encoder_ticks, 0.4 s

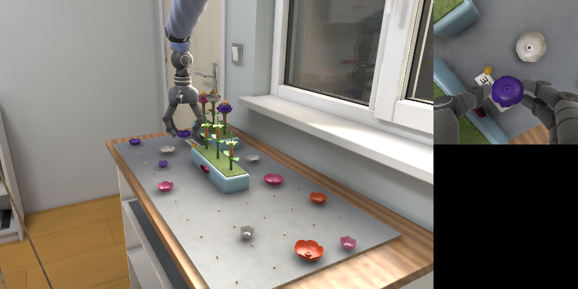R joints 94 0 -115 86 -65 5 35, 728 183 71, 1 1 -100, -78 62 0, 50, tips 0 -36 176, 15 37 178, -15 37 178. Torso joints 795. Base. Camera 262 -943 469, 44 83 -35, 88 -47 0
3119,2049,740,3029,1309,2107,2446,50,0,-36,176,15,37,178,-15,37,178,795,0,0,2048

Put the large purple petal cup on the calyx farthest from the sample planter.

3194,2110,754,3114,1291,2148,2370,35,0,-29,175,15,31,177,-15,32,177,796,0,0,2048
